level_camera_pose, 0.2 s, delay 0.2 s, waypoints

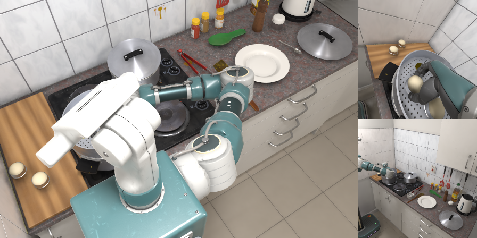R -264 928 577, -6 99 -16, -94 0 34, 48, tips 16 13 125, 24 75 125, 6 76 125, -10 43 56, -22 42 51. Base. Camera 1084, 0 82 57, 100 1 0
R434732394494599484406500534048t500500500i500500500m500500500r500500500l500500500 B500500500

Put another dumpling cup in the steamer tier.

R434732394494598484406500535053t500497500i500503500m500503500
